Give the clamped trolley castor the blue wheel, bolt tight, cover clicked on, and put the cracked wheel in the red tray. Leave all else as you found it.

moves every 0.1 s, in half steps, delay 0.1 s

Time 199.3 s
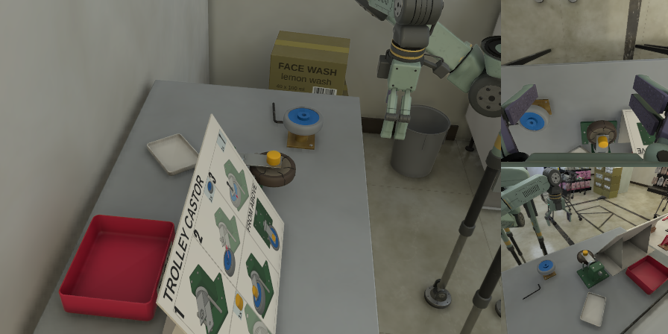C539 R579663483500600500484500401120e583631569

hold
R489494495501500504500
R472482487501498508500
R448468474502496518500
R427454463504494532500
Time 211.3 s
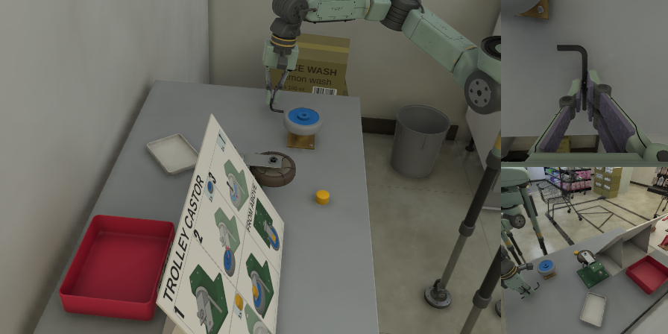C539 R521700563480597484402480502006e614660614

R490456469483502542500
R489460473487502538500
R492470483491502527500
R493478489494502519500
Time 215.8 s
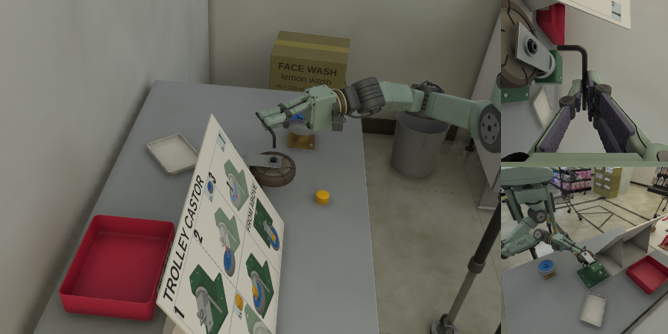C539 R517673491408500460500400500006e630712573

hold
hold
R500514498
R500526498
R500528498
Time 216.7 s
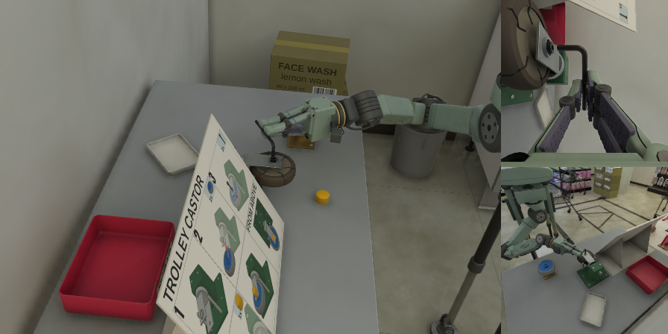C539 R517678491408500460500400500006e633717571

hold
R502504500500498500500
R502506502
R500504502500498500500
hold
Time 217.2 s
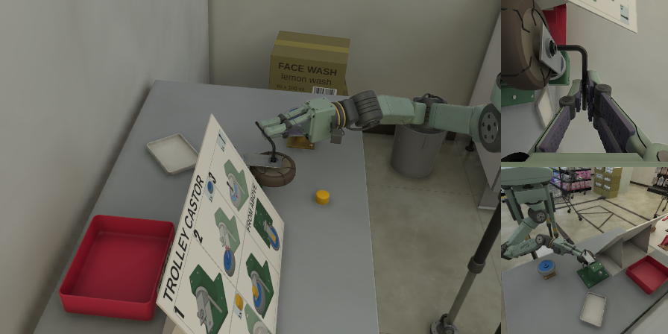C539 R517679491409500459500400500006e634717572

hold
R500500500
hold
R500502500
hold
R498504500
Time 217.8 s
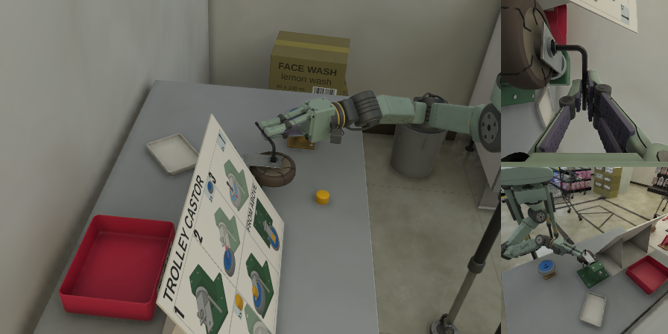C539 R517679491409500459500400500006e634717572

R500506500
hold
hold
hold
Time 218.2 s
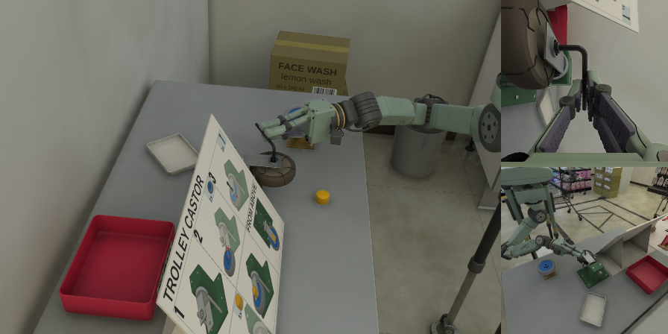C539 R517680491409500459500400500006e634717571

hold
R500502500
R500504500e501514492
R500504500e500522488
R500502500500500500510e500520488
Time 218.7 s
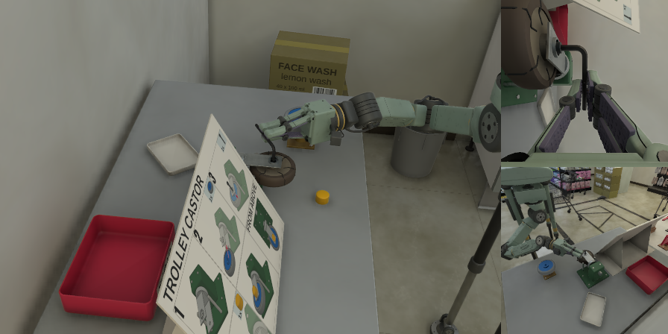C539 R517680491409500459500400500006e634720570

R500502500500500500509e501512492
Re502504498
hold
hold
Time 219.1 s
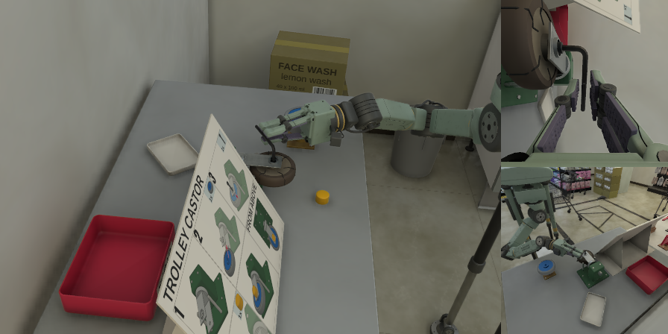C539 R517680491409500459500400500015e634721569

hold
R513500504500500500485
R523500509500500498500
R523500509495500491500
R513500508487500479500
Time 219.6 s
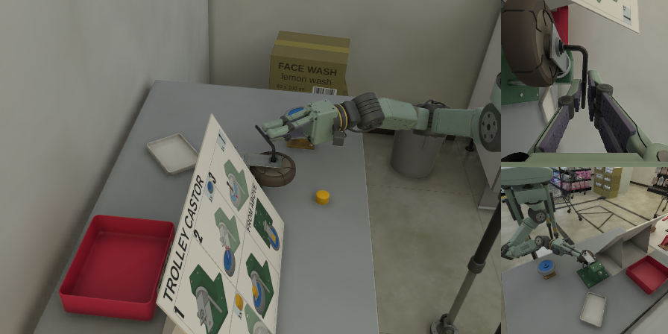C539 R520680492409501459499400500001e638720570

R507498505476502467500
R507496505468506456500
R508496503467510448500
R507494505467512446500
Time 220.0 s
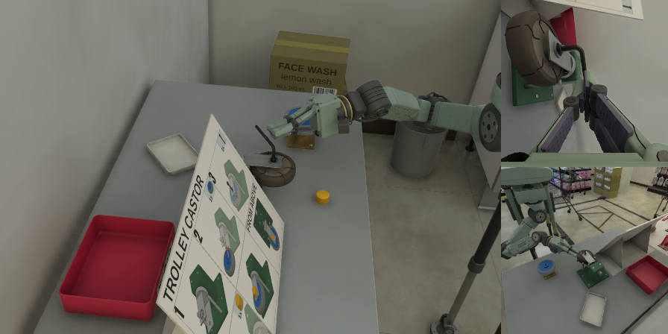C539 R522680493410517460473405518000e632713573

R506494503467516446500
R504494501469520445500
R504496499471524447500e440422508
R502494500473528447500
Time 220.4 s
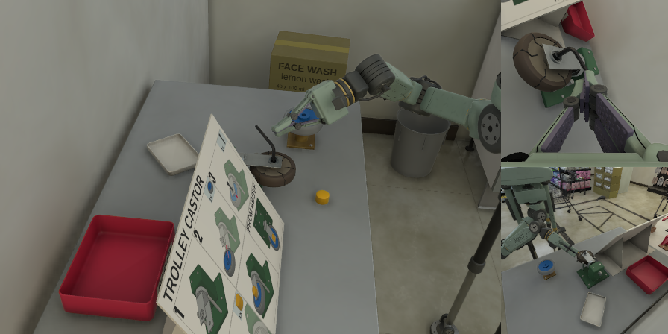C539 R523679494419546464442433546000e621699576

R502494500475532449500
R502494498476534451500
R502496498476536451500
R500496498478538452500
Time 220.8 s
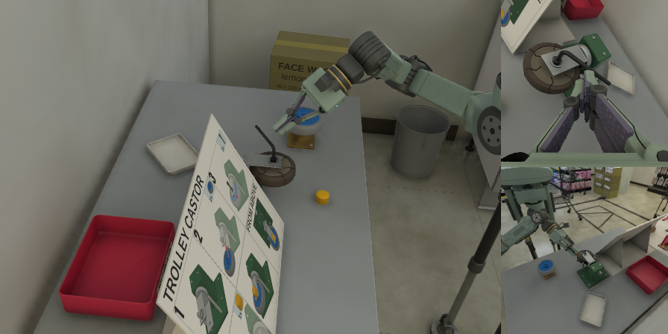C539 R524678494432568472437466570000e609684574

R498496496482542454500
R498494496484544456500
R498494496485548458500
R498496496487548459500
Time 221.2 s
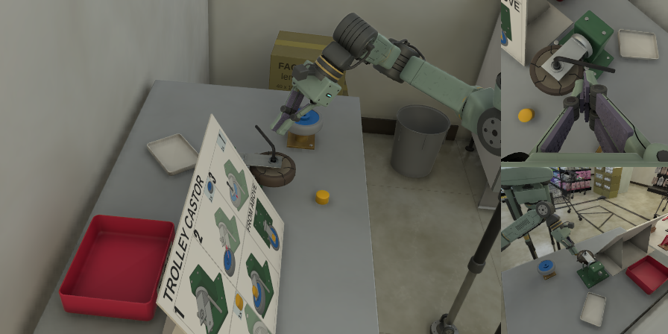C539 R523677493450585481456493589000e599671568

R498496496489552459500e470422472
R496496497491554461500e476418471
R496494499491556465500e486414471
R494496497494556467500
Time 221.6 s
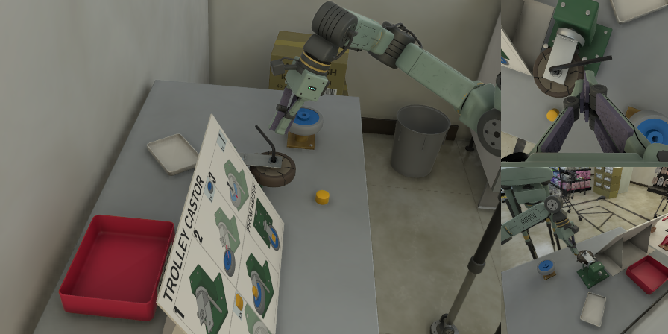C539 R523676492470595490493508599000e593655562

R494496499496558468500
R492496499496558470500
R492496501499558474500
R494496503501554476500
